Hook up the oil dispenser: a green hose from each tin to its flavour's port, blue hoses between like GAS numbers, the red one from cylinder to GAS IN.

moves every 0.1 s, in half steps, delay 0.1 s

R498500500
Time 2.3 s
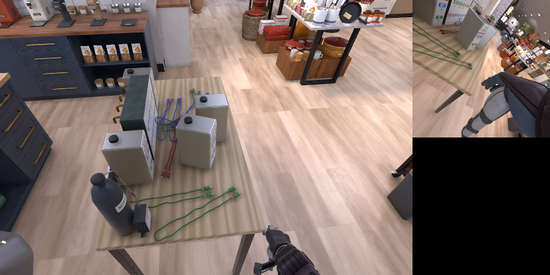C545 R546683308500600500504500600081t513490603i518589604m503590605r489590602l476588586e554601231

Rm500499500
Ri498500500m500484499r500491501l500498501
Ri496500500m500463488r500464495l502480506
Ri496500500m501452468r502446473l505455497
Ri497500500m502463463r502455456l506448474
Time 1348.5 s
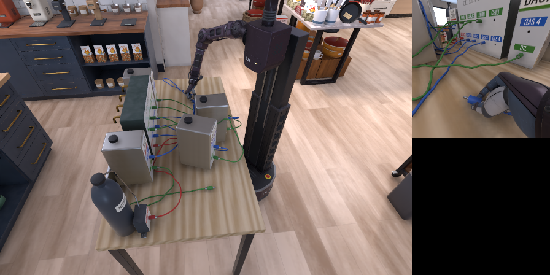C545 R475739577534578447417498444003t515528605i514550606m506537557r492533551l482533546e500645626

R502456498t501520492i503479491m500500498r500500498l500500498
R502474500t501519493i503480492m500500498r500501498l500501498
Rt501516494i501483493r500501498
R500498498t501515495i501484494m500501498
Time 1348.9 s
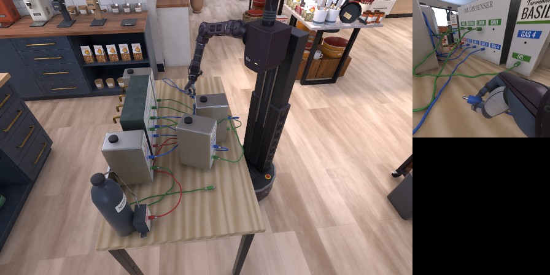C545 R475730577533578447417497444003t514528604i514550606m506537554r492533549l482533544e500638630

Rt502515495r500501499l500501499
hold
hold
R502500498
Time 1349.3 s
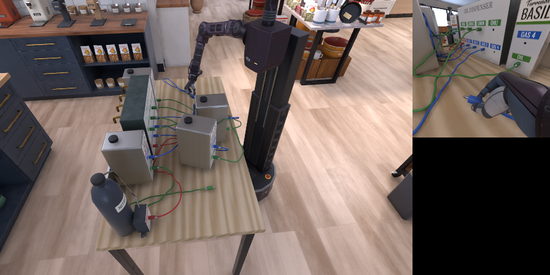C545 R475730577534578447417497444004t515528605i513550606m506538553r492535548l482534543e500638630

Rt501515495r499501499l500501500
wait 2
R498498498502506498500
R493494497505514493500
R485490497510526486500
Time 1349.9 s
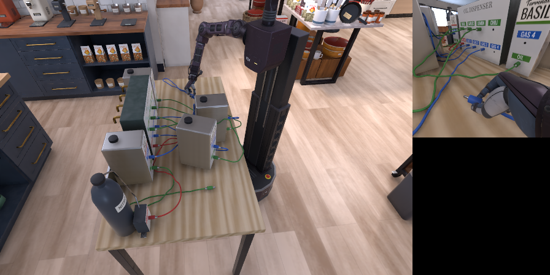C545 R475730577533577446416498445004t515528605i513550606m506538552r491536547l481535543e500638630

R479488496512534479500
R475486497513544473500
R471484497514548469500t500517494i503483493
R475484499511542471500t501520492i504480491
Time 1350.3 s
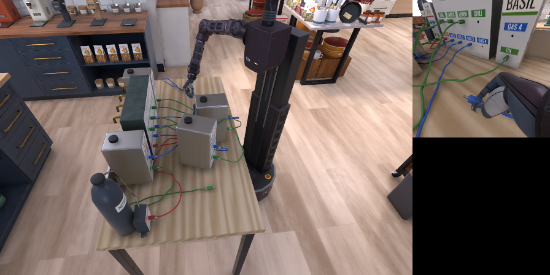C545 R471728576531577445407514466004t515528605i513550606m506538552r491536547l481535543e501634631

R479488496508534478500t501522491i504477490
R483490497505530483500t502524490i505476489
R491492494503524485500t501515495i503485494r500501500e511504506
R493492495500518490500e520512510
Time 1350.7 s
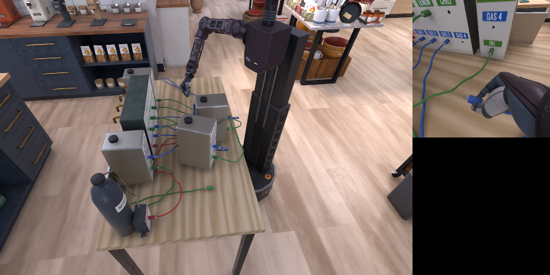C545 R466725576530575441405532492004t514528604i514550606m506538552r491536547l481535543e501631632

R493494497501516494500e521516512
R490494500501518494500
R489494496501518494500
R484492493499522494500
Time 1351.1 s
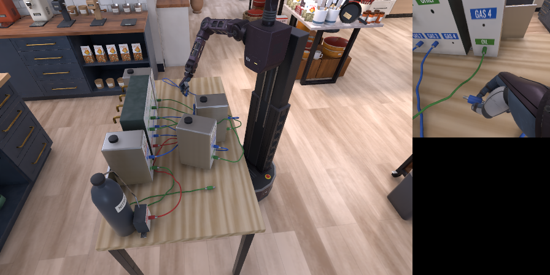C545 R464724576528573438408538504004t514528604i514551606m506538552r491536547l481535543e504633634

R478490492497534494500
R468486492493546495500
R460482491491556498500
R453480491490562500500
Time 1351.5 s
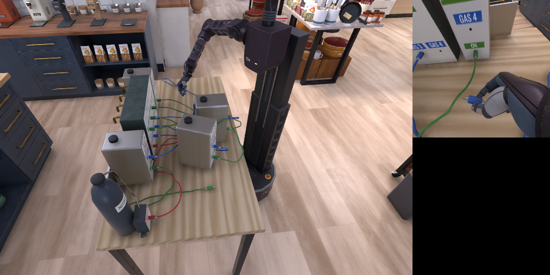C545 R458722575516571431413542524004t514528604i514551606m506538552r491536547l481535543e507637635

R449480489488568500500t504518494i502481493
R449480487485568499500t504521492i502478491
R450478485480564492500t505524490i504476489
R454478484475560484500t504526488i504472486
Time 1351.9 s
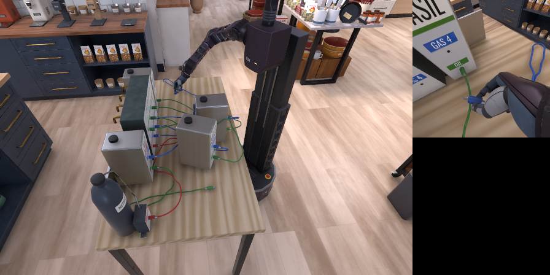C545 R447718573483565426431547556004t514528604i515551606m506538552r491536547l481535543e516652635

R456478484467554478500t505528486i504470484e488530472
R462480485460548473500t505530485i507470484
R465478486454542472500t503524489i505474488
R469480486455538476500
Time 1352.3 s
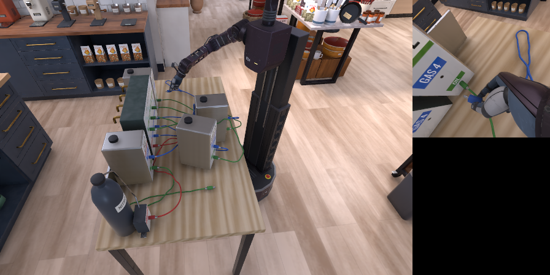C545 R438713571462552423464568564003t516529604i513551606m506538552r491536547l481535543e515660629

R469484488460532481500t500520492i504477490
R469486490467526486500
R472490491478518490500t499513496i502483494
R476494492487510496500
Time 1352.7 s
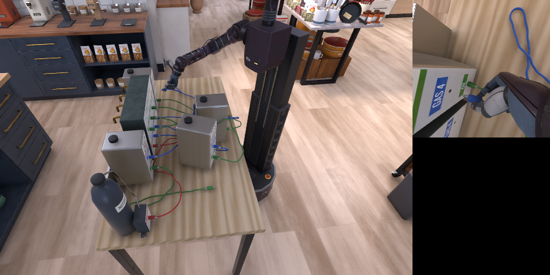C545 R431710569450536421489588547003t517529604i514551606m506538552r491536547l481535543e513663624

R483498495
R489498498t499515495i503482493
R496498499500500500500
hold
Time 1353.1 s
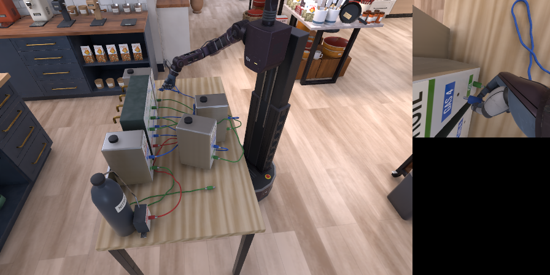C545 R426709568448532421492591542004t514528605i513551606m506538552r491536547l481535543e511665622

hold
hold
hold
hold
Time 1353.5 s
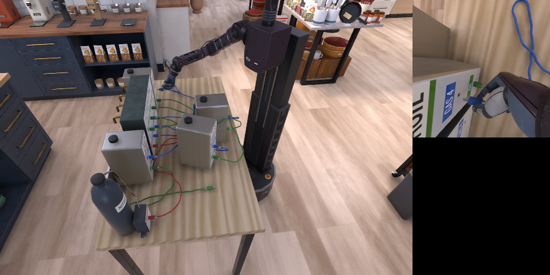C545 R426709568448532421492591542004t512528605i513551606m506538552r491536547l481535543e511665622

hold
hold
hold
hold
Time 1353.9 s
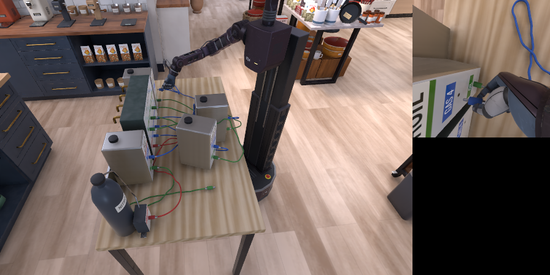C545 R426709568448532421492591542004t512528605i513550606m506538552r491536547l481535543e511665622

hold
hold
hold
hold
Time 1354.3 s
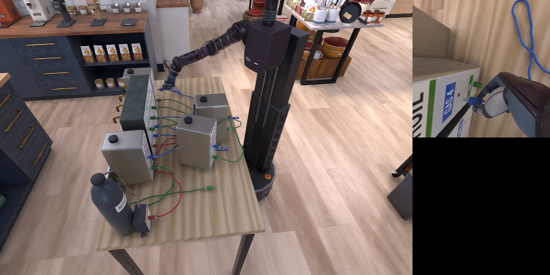C545 R426709568448532421492591542004t511528605i513550606m506538552r491536547l481535543e511665622

hold
hold
hold
hold
R499498496501504496500
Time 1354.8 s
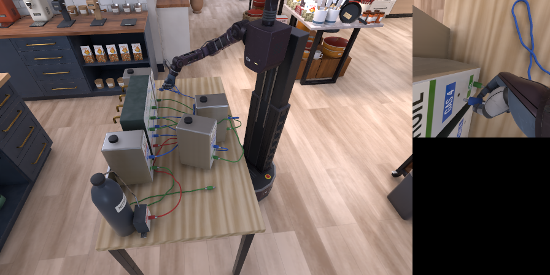C545 R426709568448532421492591542004t511528605i513550606m506538552r491536547l481535543e511665622

R497498496502508489500
R493498495501512485500
R491498494501514484500
R493498493501514485500
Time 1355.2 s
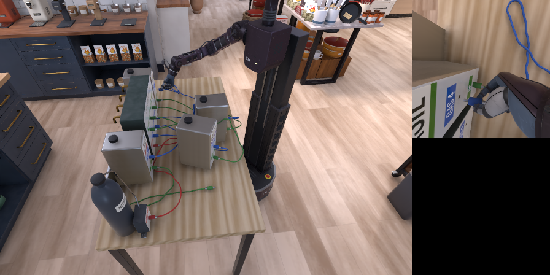C545 R425709568445536425502591542004t511528605i513550606m506538552r491536547l481535543e509665620

R495498495502512487500
Rt504516495
hold
R502498500
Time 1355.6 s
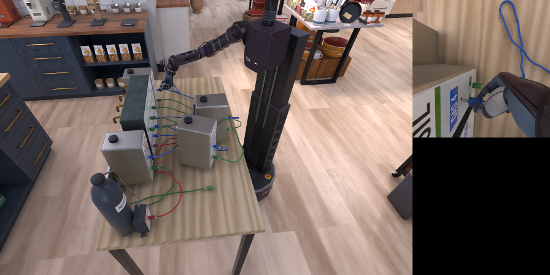C545 R424709567443541429511590543004t511528605i513550606m506538552r491536547l481535543e506665617

hold
hold
hold
hold
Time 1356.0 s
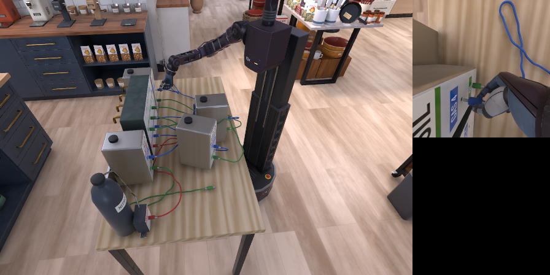C545 R424709567443541428511590543004t512527605i513550606m506538552r491536547l481535543e506665618

hold
hold
hold
hold
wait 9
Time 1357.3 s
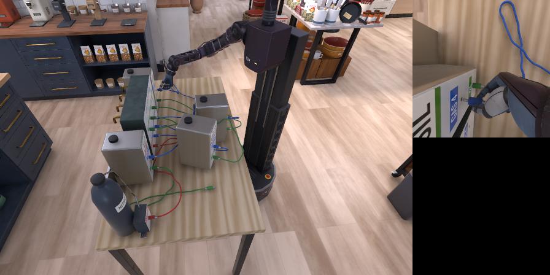C545 R424709567443541428511590543004t512527605i513550606m506538552r491536547l481535543e506665618

hold
R500498498
R498498498
R494500499
R491500498
hold
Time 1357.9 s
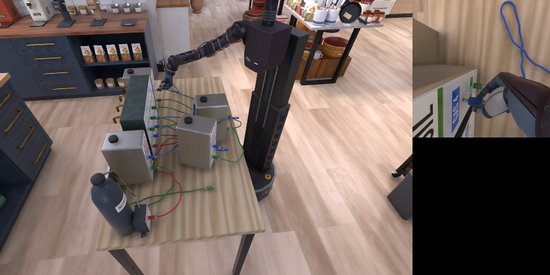C545 R422709567443541428511590543004t512527605i513550606m506538552r491536547l481535543e506665617

hold
R500498498t505516494i503483494
hold
hold
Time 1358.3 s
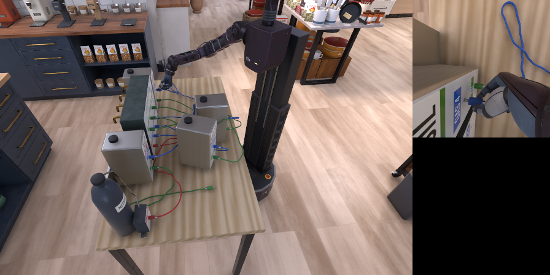C545 R422709567443541428511590543004t512528605i513551606m506538552r491536547l481535543e505665616

R497500496t505520493i504478491
R493500497t505518494i504480492
R489500496t505520493i504478491
R487498496t506522491i505475489
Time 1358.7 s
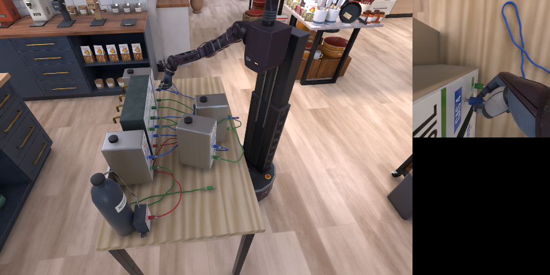C545 R421709567443541428511590543004t511528604i513551606m506538552r491536547l481535543e505665616

Rt507525489i506472487
Rt508527487i507470484
Rt507530485i507467482
hold
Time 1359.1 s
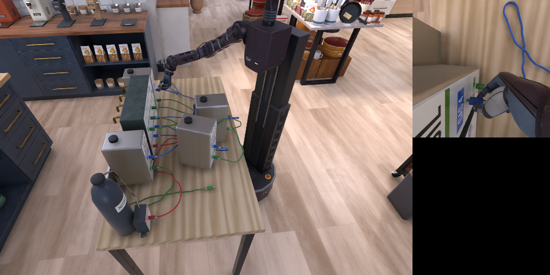C545 R421709567443541428511590543003t511529604i513551606m506538552r491536547l481535543e504665615

hold
Rt504516494i503482493
Rt501500500i500499500
R497498496t500498500i500502500
Rt501496500i500504500
Rt501491500i500508499m500500502r500500501l500500501
R502500498t502491500i500507498m500497504r500498505l500498504
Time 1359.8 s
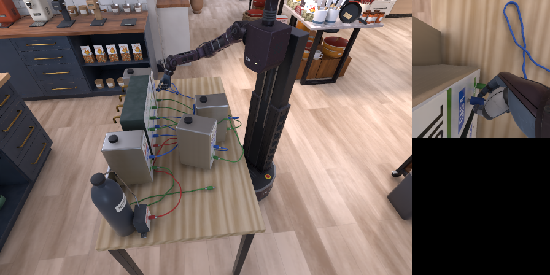C545 R420709567443541428511590543008t511526604i513555606m506538552r491536547l481535543e504665615

Rt501495500i500504499m500500505r500499503l500499503
Rt501499500i500500499m499500505r500498505l501498504
Ri500498500m499500505r500500503l500500502
Rm500500505
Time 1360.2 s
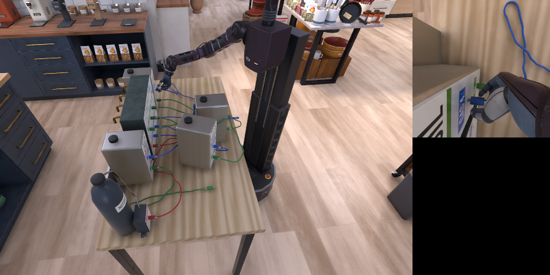C545 R420709567443541428511590543016t512520604i513559605m505537558r491534552l482534547e504665615

Rm500500502r500500502l500500501
Rm500500502l501500501
hold
Rr500500501l500500501
Rl500500501
hold
Rr500499501
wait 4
R512500500500496508500
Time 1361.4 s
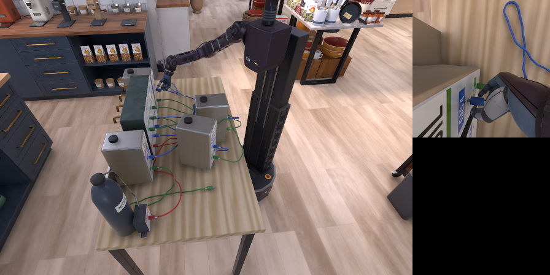C545 R420709567443541428511590543015t512520604i513558605m505536562r491533556l482534549e504665615

R521502502499492515500
R527504503499490518500
R527502503497492519500e530500527
R518502501498496513500
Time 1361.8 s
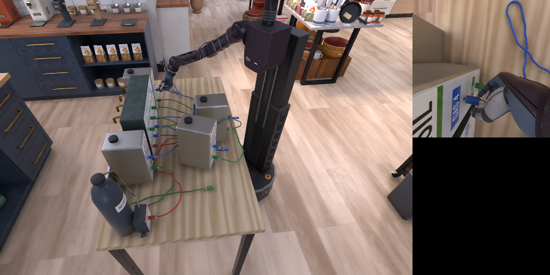C545 R423709567443536426502591542015t512520604i513558605m505536562r491533556l482534549e508666618

hold
hold
hold
hold
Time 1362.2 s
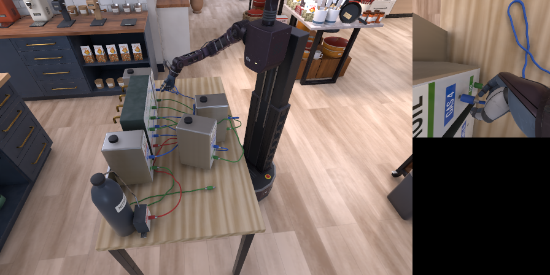C545 R425709568443532425496591542015t512520604i513558605m505536562r491533556l482534549e511665621

hold
Rt500504500i500496500l501499501
hold
Rt500504500
Rt500504500i500496500
Ri500496500
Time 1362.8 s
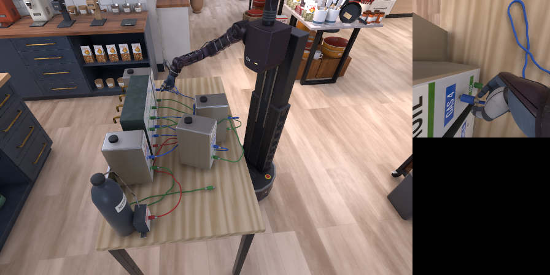C545 R425709567443532425496591542009t513524604i513555605m505536562r491533556l482533550e511665621

Rt500503500i500496500
Rt500503500i500496500
Rt500504500i500496500
Ri501496500
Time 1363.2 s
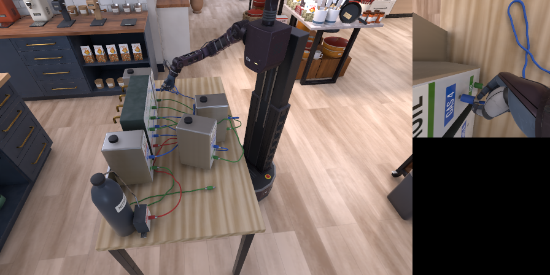C545 R425709567443532425496591542004t513527604i513551605m505536562r491533556l482533550e511665621

Rt500504500i501495500
Rt500504500i500500499
Rt500501500i500499500
Rt501511496i502487495m500500499r500501499l500500499
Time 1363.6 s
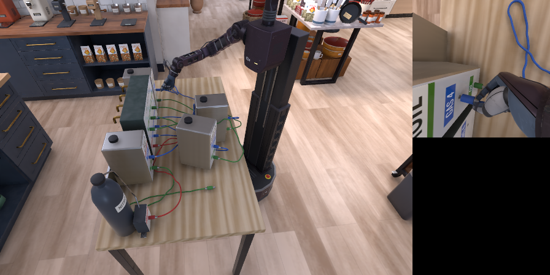C545 R425710568443532425496591542000t513530605i514548606m505536562r491533556l482533550e511665621

Rt502522490i504476489m500500497r500500497l500500498
Rt504529484i507469482
Rt504529485i506470483m500500497l501500498
R500498498m500500497r500500498l501501498
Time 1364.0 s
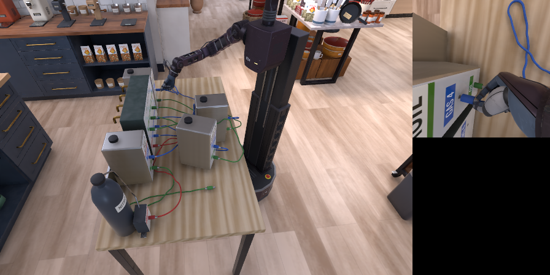C545 R425710568443532425496591542000t513532604i514547605m505536560r492534554l482533548e511665621

R497498496r500500498
R495498497m500500497r500500498l500500498
Rr500500498l500500498
R495500497
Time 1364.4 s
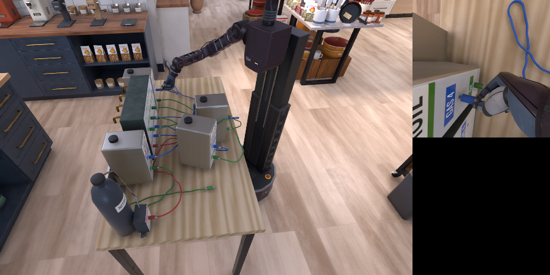C545 R425709568443532425496591542000t513532604i514547605m505537556r492533551l482533546e511665620

Rm500500498r500500498l500500498
hold
hold
R493496495m500501498r500501498l500501499
R491494494
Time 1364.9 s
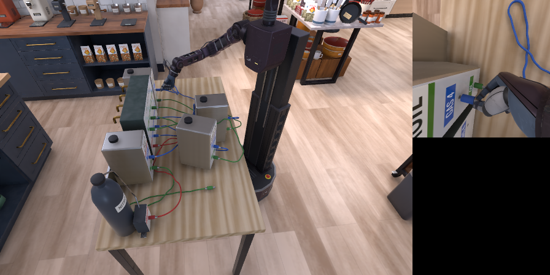C545 R425710568443532424496591542000t513532604i514547605m505537554r492533549l482533544e510666620

R486494492
R484496493
R482496493
R480494494
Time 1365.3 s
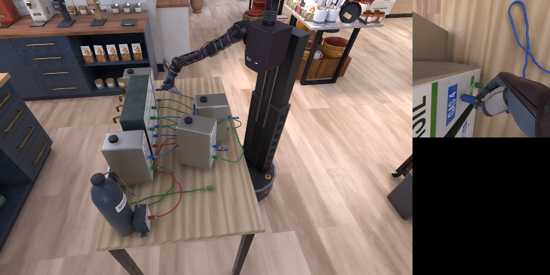C545 R424709567443533425496591542000t512533604i513547606m505538553r492534548l482534543e510666620

R480494492r500501499l500501499
R478494490
R478492490
R478490490
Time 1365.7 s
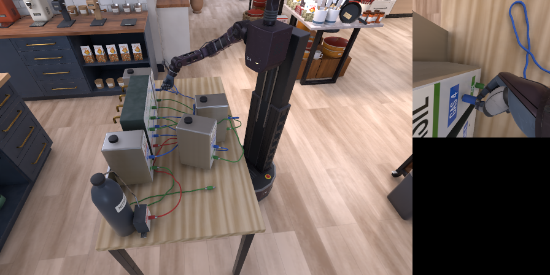C545 R424709567443533425497591542000t509533603i513548606m505538553r492535547l482535542e509666619

R478490490499500504500
hold
hold
hold
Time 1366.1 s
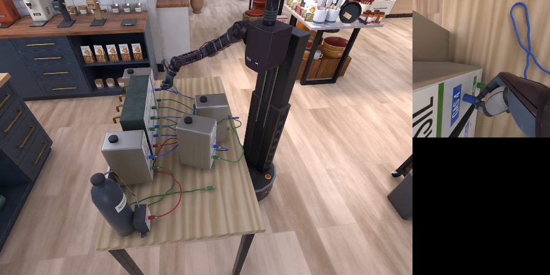C545 R423708567443533424497591542000t510533603i513548606m505538553r492535547l482535542e508665618

R493494493
R499496496
R508498498
R514498499
R510498498
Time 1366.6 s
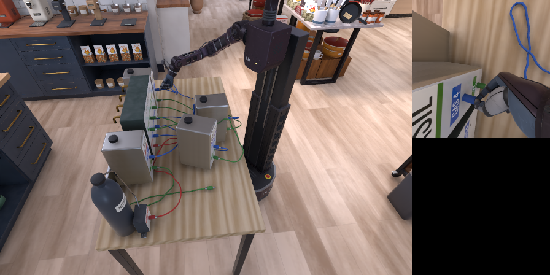C545 R423708567443532425496591542000t511533604i513547606m505538553r492535547l482535542e509665620

R502498498
R498498498
R495498497r500501500
Rt504519491i504478489m500500502r500500501l500500501
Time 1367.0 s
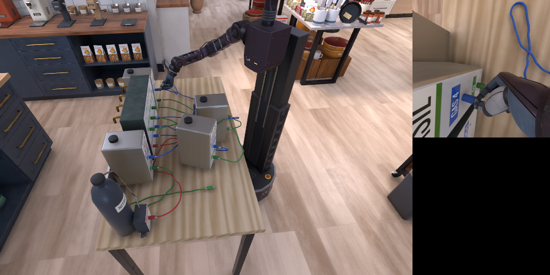C545 R423709567443532424496591542000t511533604i514547606m505538553r492535547l482535542e509665620

R500498498t502502498i501496497m500500504r500499505l500499503
R502498498t501489501i499509500m500498507r500497506l501498505
R504498499t502487501i499512500m500499507r500499507
R506498499t502486501i499512500l500499503
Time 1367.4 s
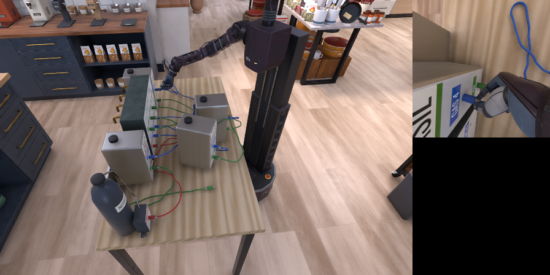C545 R423709567443532424496591542000t512531603i514549605m505537557r492534551l482534545e509665620

R508498500t500493501i499507500
R507498503t500498500i500501500m500500502l500500501
R507496507m500500501l501500502
R512494512t500502500
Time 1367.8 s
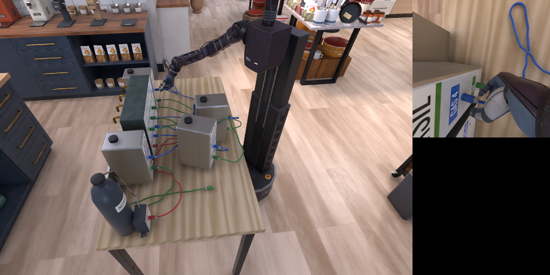C545 R424708568443532424495591542017t513518605i512560605m505536562r492534555l482533548e510665620

R518490519502498500500t500501500
R521488523504492501500
R525486526507486503500
R530482527509478506500e515456544
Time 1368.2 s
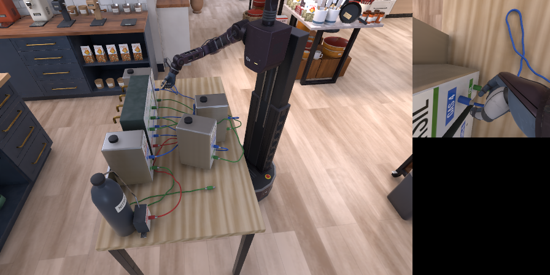C545 R427707572444533424494590543015t513520605i513559606m505536562r492534555l483533550e512663625

R536480530512470508500
R538478527514460511500
R539476523517452515500
R538478519520446519500
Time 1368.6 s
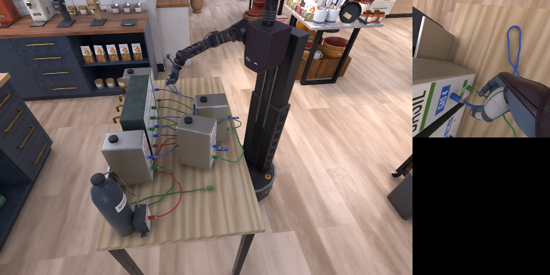C545 R434703577459536416480586547015t513520605i513559606m505536562r492534555l483533550e515653633

R540480517523440522500
R543486514523438526500
R547490511522436528500
R551498513520436531500
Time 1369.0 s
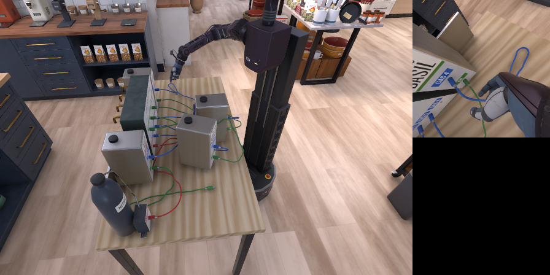C545 R443699581488545412449573545015t513520605i513559606m505536562r492534555l483533550e519645639

R553504512521438533500
R560512513519438535500
R561518513517440537500
R565524512516442540500
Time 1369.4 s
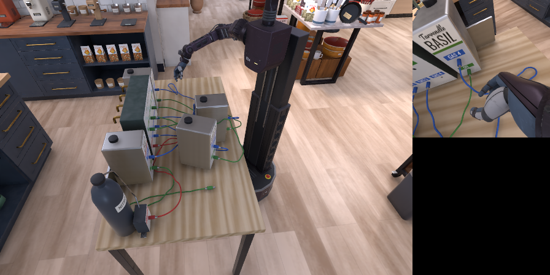C545 R455700585513558420419553525015t513520605i513559606m505536562r492534555l483533550e528646642

R567530512512442540500
R565532510510444541500
R563532510506448540500
R555528510502454534500
